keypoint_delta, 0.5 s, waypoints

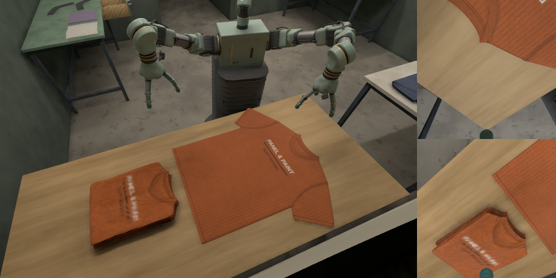R -223 542 667, 0 100 0, 68 0 -74, 142, tips 0 -82 147, 71 41 147, -71 41 147. L 469 637 680, 0 100 0, -99 0 -13, 142, tips 0 82 147, 71 -41 147, -71 -41 147. Base. Camera 893, -2 79 61, 100 2 0

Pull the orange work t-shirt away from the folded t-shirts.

R496501499503501501503500501 L497500500501500499501499499 B527380565
